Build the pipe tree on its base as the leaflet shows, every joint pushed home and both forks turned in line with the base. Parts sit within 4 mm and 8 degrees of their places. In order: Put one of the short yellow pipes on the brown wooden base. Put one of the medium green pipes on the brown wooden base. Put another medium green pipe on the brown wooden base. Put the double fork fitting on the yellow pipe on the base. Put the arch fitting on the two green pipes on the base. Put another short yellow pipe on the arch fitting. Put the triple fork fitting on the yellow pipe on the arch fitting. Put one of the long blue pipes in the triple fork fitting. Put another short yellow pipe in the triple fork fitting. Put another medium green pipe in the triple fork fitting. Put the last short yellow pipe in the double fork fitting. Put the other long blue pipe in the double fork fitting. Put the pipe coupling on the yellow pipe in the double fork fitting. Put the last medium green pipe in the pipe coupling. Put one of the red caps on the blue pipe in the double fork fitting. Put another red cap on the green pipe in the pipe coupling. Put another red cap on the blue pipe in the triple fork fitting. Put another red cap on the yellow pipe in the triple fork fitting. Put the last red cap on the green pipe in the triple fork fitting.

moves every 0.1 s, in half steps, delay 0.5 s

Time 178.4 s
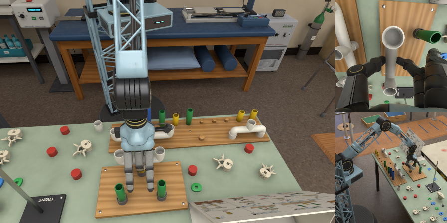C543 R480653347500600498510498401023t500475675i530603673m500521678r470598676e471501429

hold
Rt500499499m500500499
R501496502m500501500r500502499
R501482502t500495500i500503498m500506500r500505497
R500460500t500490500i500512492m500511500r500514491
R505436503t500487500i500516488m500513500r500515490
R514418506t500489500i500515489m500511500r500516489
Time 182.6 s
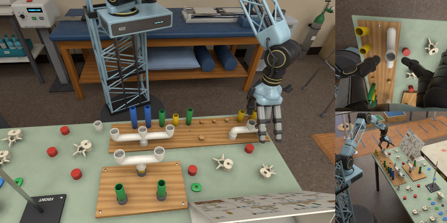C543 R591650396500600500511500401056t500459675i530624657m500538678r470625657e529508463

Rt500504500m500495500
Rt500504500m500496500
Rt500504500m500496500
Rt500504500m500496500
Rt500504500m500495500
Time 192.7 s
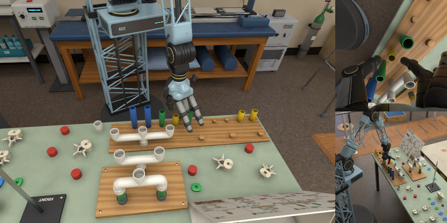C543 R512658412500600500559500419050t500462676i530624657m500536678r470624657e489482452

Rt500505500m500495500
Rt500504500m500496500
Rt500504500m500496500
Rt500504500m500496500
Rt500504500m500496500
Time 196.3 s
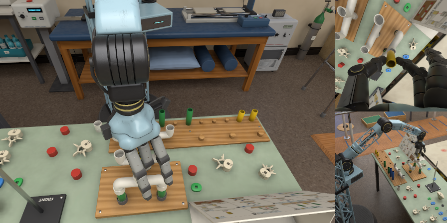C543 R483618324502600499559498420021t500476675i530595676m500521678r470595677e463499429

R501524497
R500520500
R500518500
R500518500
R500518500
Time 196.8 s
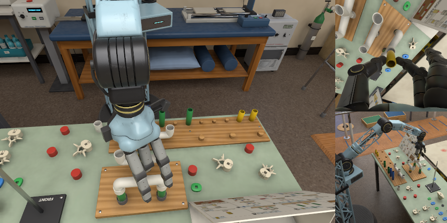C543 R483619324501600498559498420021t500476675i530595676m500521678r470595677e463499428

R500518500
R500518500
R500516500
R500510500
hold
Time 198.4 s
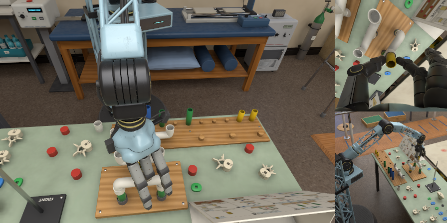C543 R483628323501600498559498420024t500475676i530595676m500522678r470595677e464504425

R495438550500498500500i500516489r500515489
R494466580502494499500t500496500i500511491r500512491
R494496594502490499500i500507494
R493518597503488501500r500505496
R491530597503486501500
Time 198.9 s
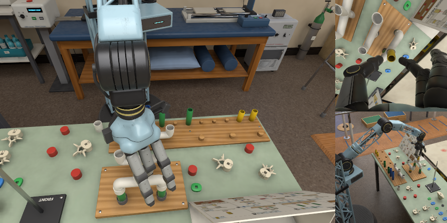C543 R483618324501600498560497420044t500465676i530610668m500533678r470609669e463500428

R493532597503484501500i500501499
R493532597503484501500
R493534597503486501500
R494542592503486501500
R493552584503486501500
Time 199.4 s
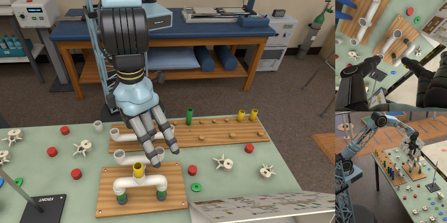C543 R481615347501600498566497425055t500460676i530624658m500538678r470624658e461482442

R495570569503492501500
R495580552503496501500
R498582534
R500576519
R501558508
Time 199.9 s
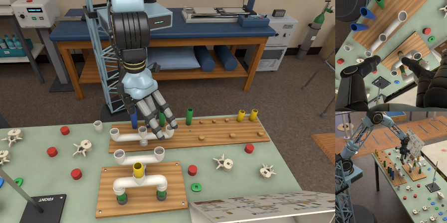C543 R479625373501600499576499435055t500460676i530624657m500538678r470625657e459472451

R499540503
R498520501
hold
hold
hold
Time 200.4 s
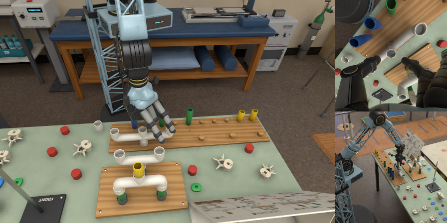C543 R478644383500600500578500437055t500460676i530624657m500538678r470625657e461478445

R502510499t500502500m500499500
R503520497t500505500m500495500
R503526497
R502528499t500505500m500495500
R500524500t500505500m500495500
R500518500t500505500m500495500
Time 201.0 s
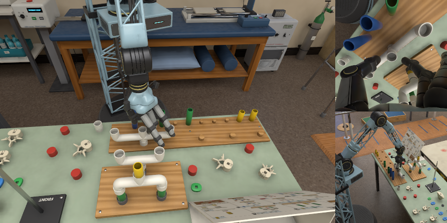C543 R478649383500600500578500437055t500460676i530624657m500538678r470625657e462481442

R500508500t500505500m500495500
Rt500505500m500495500
Rt500505500m500496500
Rt500505500m500496500
Rt500499500m500496500
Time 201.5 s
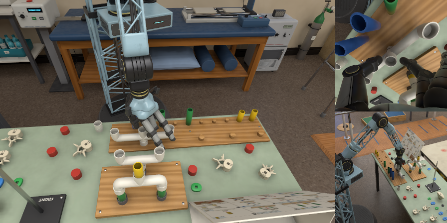C543 R478656383500600500578500437044t500465676i530624657m500533678r470625657e463486438

Rt500502499m500496499
Rt500508497i500497503m500488496r500496504
Rt500515495i500494505m500481493r500493506
R500496500t500516495i500493506m500478492r500493506
R500478500t500516495i500492506r500492506
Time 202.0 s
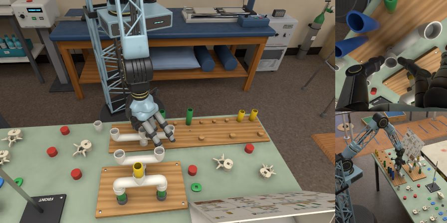C543 R478657383500600500578500437032t500471676i530624657m500527678r470625657e463486438

R500456500i500492506m500478492r500492506
R499432498i500492506r500492506
R500416494i500492505r500492505
R498406482i500492505r500492505
R499404469i500492505r500493504
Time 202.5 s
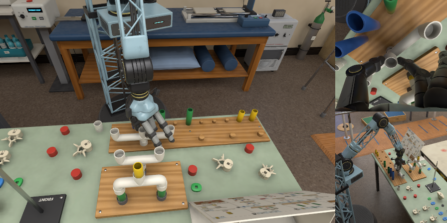C543 R478657383500600500578500437028t500473675i530620661m500525677r470619662e463486438

R498410453i500492505r500493504
R498418442500500500500i500492504r500494503
R497426430i500493504r500495503
R494432422i500494503r500496502
R495440418
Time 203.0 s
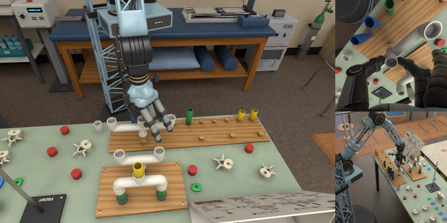C543 R478639381500600499578500437028t500473675i530608669m500525678r470607670e460475448

R496446413
R495450411498500501500
R494454409r500498500
R494456408
R494458409r500498501
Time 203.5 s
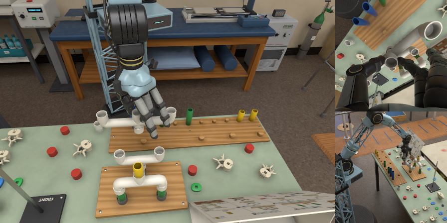C543 R477617365500600499578499437028t500473675i530597675m500525677r470599675e457472451

R496464415
R496472428
R498490448
R499506469
R500508487
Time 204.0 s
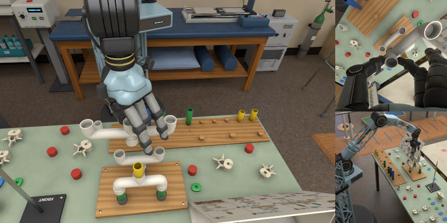C543 R476603340500600499578499437028t500473675i530595676m500525677r470595676e456480442

hold
R501498502498500501500
hold
R502500499
R511500501
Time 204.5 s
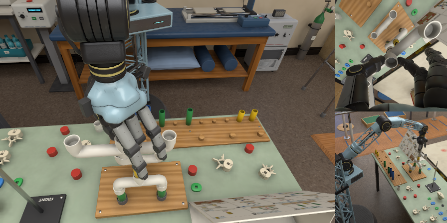C543 R475598323500600499578499437028t500473675i530595676m500525678r470595677e456492432

R521502502499502498500
R528506504
R528510504497500499500
R520516502
R511520501499500498500
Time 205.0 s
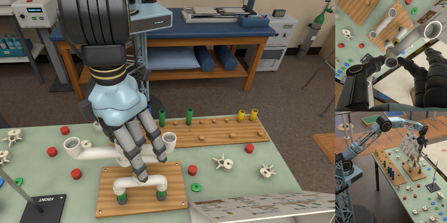C543 R476599323500600499578499437028t500473675i530595676m500525678r470595677e456492432

R504520501
R500518500
R500516500
R500516500
R500516500
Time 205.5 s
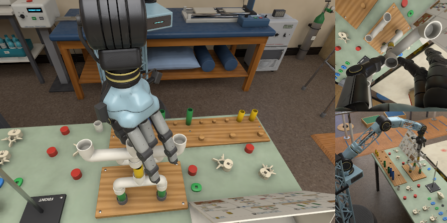C543 R482601323501600497578498437028t500473675i530595676m500525677r470595677e459493432

R501516502
R501516502
R500514500
hold
hold
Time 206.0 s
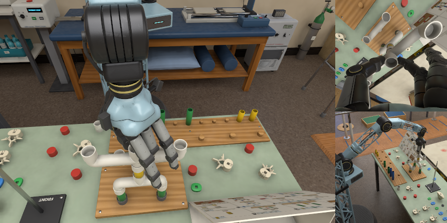C543 R483607323502600498577497437028t500473675i530595676m500525678r470595677e459495431

Rt500511497m500483494
R501502502t500504499m500494498
Rt500499500m500501500
R500502500
R500500500t500499500
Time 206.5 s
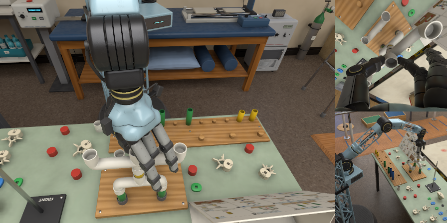C543 R483610323502600497577497437028t500473675i530595676m500525677r470595677e459496430

R500498500t500499500m500500499
R500482500t500497500m500502500
R499462503t500492500i500510495m500507500r500510495
R495440518t500489500i500517491m500509500r500517491
R493436538t500493500i500517490m500507500r500517490
R488464567i500515490r500515490
R482500590503500501500i500512491r500511491
R481526598i500511491r500511491
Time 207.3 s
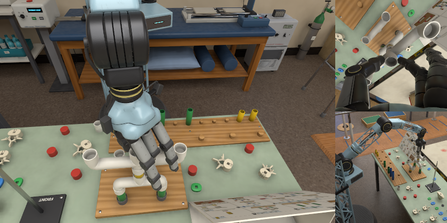C543 R483608323502600498577497437034t500470675i530595676m500528677r470595677e459495430

R480540596r500508493
R481548592i500504496
R482550590
R482550590503498501500
R483552591
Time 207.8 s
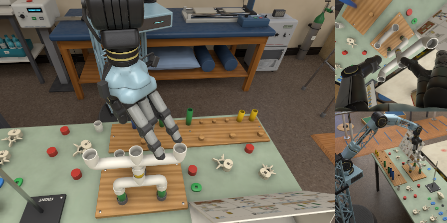C543 R479600340501600497577497437050t500462675i530619662m500536678r470618663e457481442

R483552591
R482550590503500501500
R482552590
R484554589
R484554589502500499500
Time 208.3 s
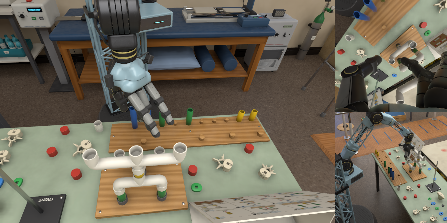C543 R474613365501600498578498437050t500462675i530624657m500536678r470624657e455470453

R484554587
R485554578
R489550564
R492542542
R495532523
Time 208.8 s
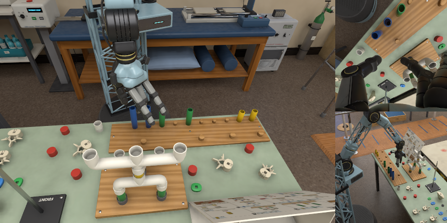C543 R469628389500600499578499437050t500462675i530624657m500536678r470624657e454466458

R499518509
hold
hold
hold
R499508498t500501500m500499500
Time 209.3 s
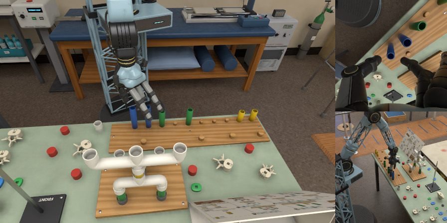C543 R466641406500600499578499437050t500462675i530624657m500536678r470624657e454467457

R501518496t500504500m500496500
R501526496
R501528497t500504500m500496500
R500524500t500504500m500496500
R500516500t500504500m500496500
R500508500t500504500m500496500
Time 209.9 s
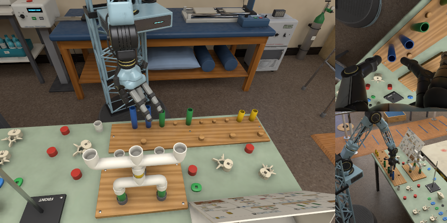C543 R466643407500600499578499437050t500462675i530624657m500536678r470624657e455468455

Rt500504500m500496500
Rt500504501m500496501
Rt500504501m500496501
Rt500504500m500496500
Rt500505500m500495500
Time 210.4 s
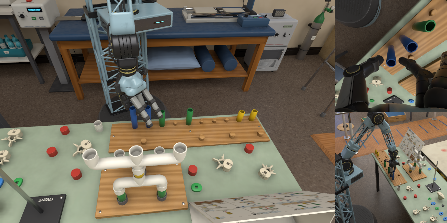C543 R466649406500600500578500437039t500468675i530624657m500530677r470624657e456473450

Rt500506500m500494500
hold
R500496500t500503499i500499501m500494498r500499501
R500478500t500506497i500495505m500488495r500494505
R499456498t500510496i500493506m500483493r500493506
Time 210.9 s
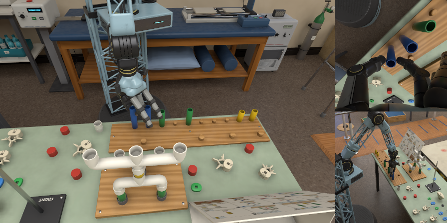C543 R466650406500600499578499437028t500473676i530624657m500524678r470624657e456473449

R501434489t500510496i500492506r500492506
R505422475t500512496i500492506m500484494r500492506
R510418453i500492506r500492506e498472540
R512422433i500492505r500492505
R516426424i500492505m500483494r500492505
R515430422i500492505r500492505
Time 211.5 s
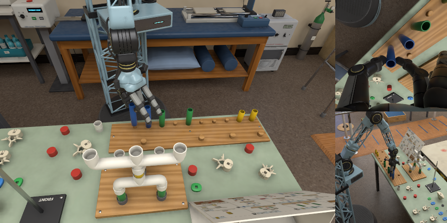C543 R466645406500600499578499437022t500476676i530621660m500521678r470620661e455470453

R515432422i500492505r500492505
R514432420i500492505r500492505
R514432420i500494503r500493504
R516434419
R516434419
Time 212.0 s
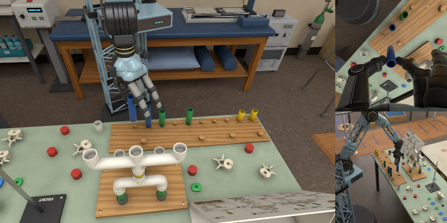C543 R469622390500600499578499437021t500476676i530607670m500521678r470607670e454463462

R516434419i500497501
R514434420498500501500
R514434420
R516434419
R516434419
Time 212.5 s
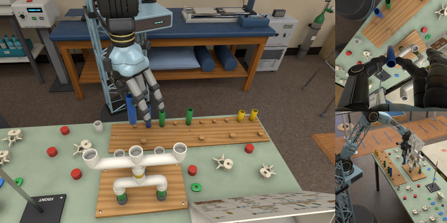C543 R474603368500600500578500437021t500477676i530598675m500521678r470597676e454464460

R518436417
R518442417
R516458419
R515474428
R510500451
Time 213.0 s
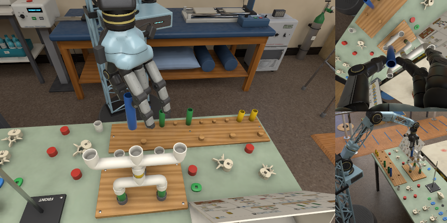C543 R478585346500600499578499438021t500477676i530595676m500521678r470597676e456470453

R507518475
R501518491
hold
hold
hold
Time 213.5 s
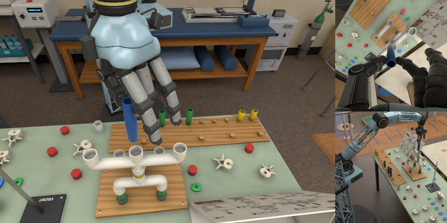C543 R482573325500600500578499438021t500477676i530595676m500521678r470597676e459484439

R503510501497500499500
R505520503
R503522501497500499500
R500522500
R500518500
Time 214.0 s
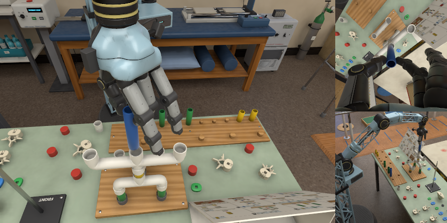C543 R483575323500600499578499438021t500477676i530595676m500521678r470597676e459488436

R501518502
R501518502
R500518500
R500516500
R500516500
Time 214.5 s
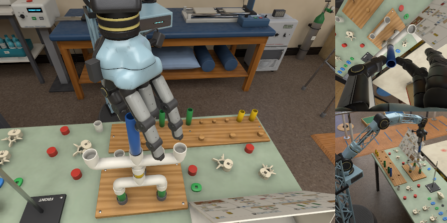C543 R483581324501600498578497438021t500477676i530595676m500521678r470597676e459487437

hold
hold
hold
Rt500505498m500491497
R500502500t500499500m500499500
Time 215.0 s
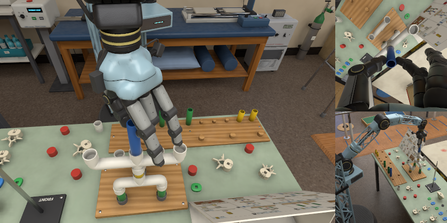C543 R483586324501600498578497438021t500477676i530595676m500521678r470597676e459488436

Rm500501500
R500500500
Rt500499500m500501500
R500496500m500501500
R500480500t500495500i500502499m500505500r500502499
R506464505t500490500i500515492m500509500r500514492
R524470524t500489500i500517491m500511500r500517490
R547490544i500516490r500516490
R564516557i500516489r500513490
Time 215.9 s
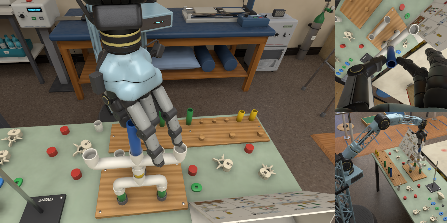C543 R483586324501600497578497438025t500475676i530595676m500523678r470597676e459488436

R571536564i500513490r500511491
R573546565r500509493
R573550565i500503497
R571550564i500503497r500502498
R571550564502500499500
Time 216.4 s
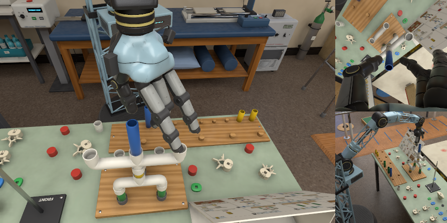C543 R490581330501600497578497438047t500464676i530612667m500534678r470614666e461484440

R571550564i500505496r500502498
R571550564r500504496
R571550564i500503497
R571550564
R571552564r500503497
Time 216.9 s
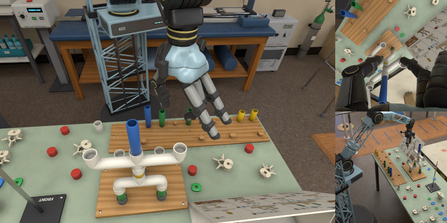C543 R510594348501600497578498437049t500463676i530621660m500535678r470622659e470478448

R571552564
R571550564502498499500
R571550564
R571552566r500503497
R571552566
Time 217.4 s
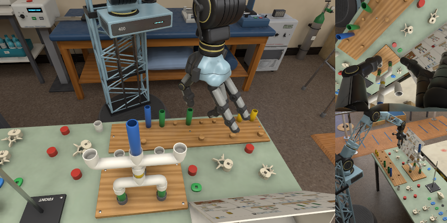C543 R529608365501600498578498437049t500463676i530625656m500535678r470622660e480477452

R571550564500500500500
R571550564r500503497
R572552563
R571550564r500503497
R571552564502500499500r500503497
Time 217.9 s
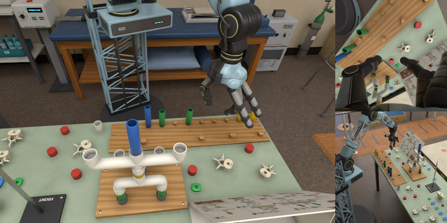C543 R548622383501600499578499438049t500463676i530625656m500535678r470620661e492480456

R571552564r500503497
R570554562r500503497
R567554560
R560554557r500505496
R552550546
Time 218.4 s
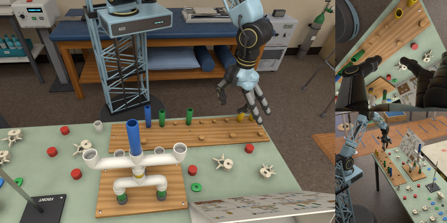C543 R568636401500600499578500438049t500463676i530625656m500535678r470618663e506486460

R535540531
R518532517r500505496
R506518506r500504496
hold
Rr500504496
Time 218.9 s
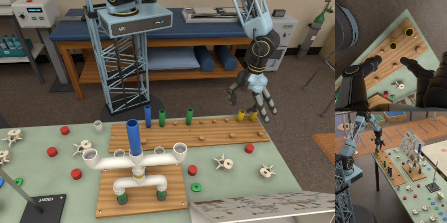C543 R585651417500600500578500437049t500463676i530625656m500535678r470617664e521496464

hold
R500502500t500502500m500497500r500504496
R500510500t500505500m500494500
R499520498
R499528498t500505500m500494500
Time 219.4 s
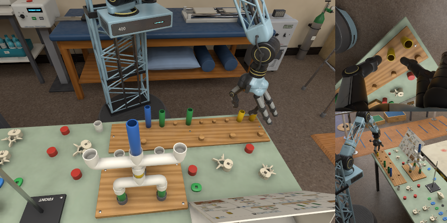C543 R589657420500600500578500438049t500463676i530625656m500535678r470621661e526501465

R499530498t500505500m500494500
R500524500t500505500m500494500
R500516500t500505500m500494500
R500508500t500505500m500494500
Rt500505500m500494500
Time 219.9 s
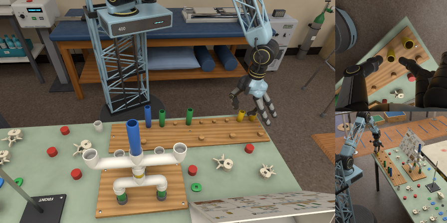C543 R589660420500600500578500438040t500467676i530625656m500530678r470620661e527503465

Rt500505500m500494500
R498500501t500502499i500499501m500496498
Rt500505498i500495505m500490496r500502498
Rt500509496i500493506m500484493r500498502
Rt500510497i500493506m500484494r500494504
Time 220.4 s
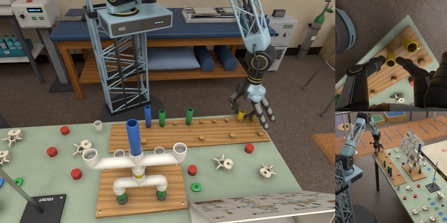C543 R589665420500600500578500438025t500473676i530625656m500522679r470620661e529506463

Rt500510497i500492506m500484494r500493505
R500496500i500492506r500493505
R500476500i500492506r500492505
R497452499i500492505r500492505
R484430488i500492505r500493504
R467422477i500492505r500493504
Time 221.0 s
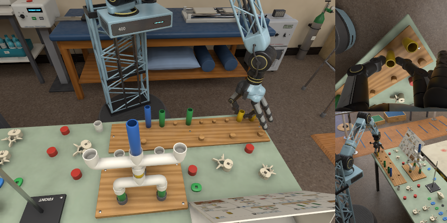C543 R589665420500600500578500438021t500475675i530618662m500520678r470615665e529506463

R448424462i500492504r500494503
R434432450
R424440444t500510497i500496502r500496502
R423442443i500495502r500496502
R421444443
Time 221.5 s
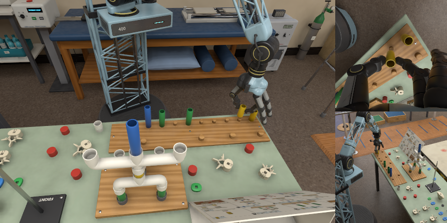C543 R587654418500600500578499438021t500475675i530606671m500520678r470604672e525500465

R421444443
R421446441
R421446441
R421446443
R421446443
